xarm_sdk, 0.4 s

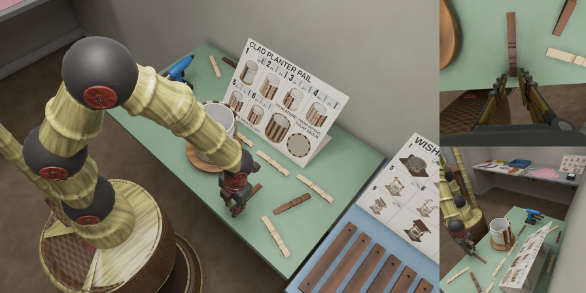R 345 -224 38, 0 0 -100, -3 -100 0, 30. Base. Camera 23 -472 1001, 40 38 -83, 69 -72 0
arm.set_servo_cartesian([345.3, -223.6, 38.0, -179.8, 0.3, -1.8])
arm.set_gripper_position(192)
base.move(0.0, 0.0, 0.0)

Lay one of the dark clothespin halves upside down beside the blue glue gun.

arm.set_servo_cartesian([344.7, -222.8, 23.3, -179.8, 0.2, -1.8])
arm.set_gripper_position(193)
